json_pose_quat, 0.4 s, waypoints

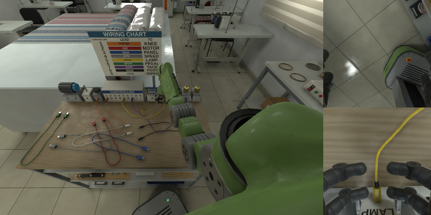R 615 -359 53, -4 2 -100, 51 86 0, 23, tips 18 -20 131, 18 20 130, -18 20 130, -18 -19 130. L 299 499 26, 0 0 -100, 38 -93 0, 126, tips 18 74 147, 18 -74 147, -18 -74 147, -18 74 147. Base. Head -30 50. Camera 101 -39 710, 56 -32 -76, -50 -87 0
{"right": {"position": [0.615, -0.359, 0.053], "rotation": [0.023, -0.262, -0.965, -0.005], "gripper": 0.023, "thumb": [0.018, -0.020, 0.131], "index": [0.018, 0.020, 0.130], "middle": [-0.018, 0.020, 0.130], "ring": [-0.018, -0.019, 0.130]}, "left": {"position": [0.299, 0.499, 0.026], "rotation": [0.001, -0.981, -0.193, 0.002], "gripper": 0.126, "thumb": [0.018, 0.074, 0.147], "index": [0.018, -0.074, 0.147], "middle": [-0.018, -0.074, 0.147], "ring": [-0.018, 0.074, 0.147]}, "base": [0.000, 0.000, 0.000], "head": [-0.524, 0.868]}

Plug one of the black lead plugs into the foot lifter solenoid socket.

{"right": {"position": [0.577, -0.320, 0.067], "rotation": [0.019, -0.103, -0.994, 0.003], "thumb": [0.018, -0.021, 0.131], "index": [0.018, 0.020, 0.131], "ring": [-0.018, -0.020, 0.130]}}
